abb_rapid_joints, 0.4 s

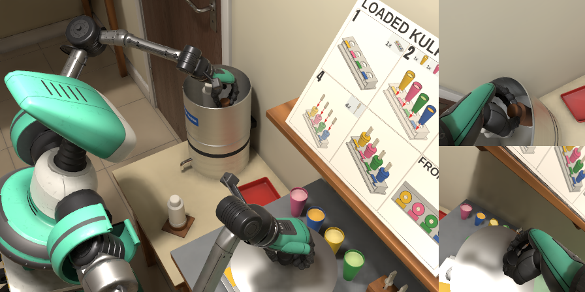R joints 142 90 -67 104 -92 105 -159, 455 -461 1025, 1 0 -100, 99 -16 1, 25, tips 15 26 124, 21 66 125, 4 66 125, -12 61 122, -28 63 109. L joints 151 40 -111 102 84 -74 69, 633 130 895, 0 0 -100, -99 -14 0, 22, tips 15 -30 124, 24 -67 125, 6 -67 125, -10 -40 59, -22 -40 54. Torso joints 60. Base. Camera 113 -866 1887, 31 61 -73, 88 -47 -2
T_ROB_R: MoveAbsJ [141.8,89.7,-66.8,104.3,-92.0,105.0,-158.9], vmax, fine, tool0;
T_ROB_R: g_MoveTo 25.2;
T_ROB_R: Set_thumb [15.5,25.8,124.0];
T_ROB_R: Set_index [21.3,65.7,125.1];
T_ROB_R: Set_middle [4.1,66.4,124.9];
T_ROB_R: Set_ring [-12.4,60.9,121.8];
T_ROB_R: Set_little [-28.0,62.9,109.3];
T_ROB_L: MoveAbsJ [151.4,40.2,-111.1,101.5,84.1,-73.9,69.2], vmax, fine, tool0;
T_ROB_L: g_MoveTo 22.5;
T_ROB_L: Set_thumb [14.8,-29.6,123.9];
T_ROB_L: Set_index [24.4,-66.9,125.3];
T_ROB_L: Set_middle [6.5,-67.2,125.1];
T_ROB_L: Set_ring [-10.0,-40.3,59.0];
T_ROB_L: Set_little [-21.6,-40.2,53.7];
Set_torso [59.6];
Set_base [0.0,0.0,0.0];

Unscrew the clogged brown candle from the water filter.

T_ROB_R: MoveAbsJ [141.6,89.7,-66.9,104.5,-92.1,104.9,-158.7], vmax, fine, tool0;
T_ROB_R: g_MoveTo 10.0;
T_ROB_R: Set_thumb [17.5,49.9,115.9];
T_ROB_R: Set_index [20.3,52.6,121.1];
T_ROB_R: Set_middle [4.4,55.4,120.3];
T_ROB_R: Set_little [-27.9,62.9,109.3];
T_ROB_L: MoveAbsJ [149.3,21.4,-113.5,84.5,89.7,-101.0,112.6], vmax, fine, tool0;
T_ROB_L: g_MoveTo 7.7;
T_ROB_L: Set_thumb [17.8,-55.6,113.9];
T_ROB_L: Set_index [21.8,-53.2,121.0];
T_ROB_L: Set_middle [6.0,-54.3,119.9];
T_ROB_L: Set_ring [-10.0,-41.8,56.1];
T_ROB_L: Set_little [-21.6,-41.2,51.7];
Set_torso [61.0];
Set_base [-0.1,0.1,0.0];
